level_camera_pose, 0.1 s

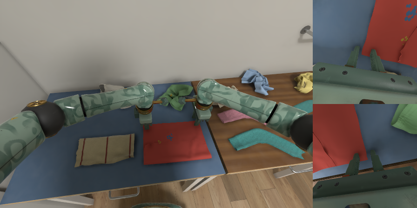R 188 585 361, -1 100 0, -9 0 100, 30. L -46 585 339, 0 100 -1, 11 -1 -99, 30. Base. Head 0 52. Camera 1384, 0 79 62, 100 0 0
R547646340499600500491500600030 L489646335500600499511499401030 B500500500 E500500

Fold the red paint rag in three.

R547647340500600500491500600030 L488647335
